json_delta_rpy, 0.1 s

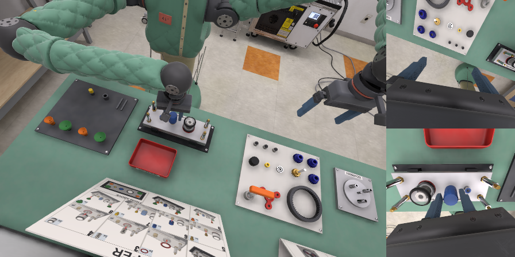R 676 97 84, 0 -1 -100, 7 -100 1, 41. L 688 532 273, 0 0 -100, 0 -100 0, 110. Base. Camera 1011 140 678, -45 6 -89, -14 98 13

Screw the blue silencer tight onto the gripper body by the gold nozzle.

{"right": {"position": {"x": 0.0, "y": 0.4, "z": 0.0}, "rotation": {"roll": 0.0, "pitch": 0.0, "yaw": 2.3}, "grip": 0.17}}
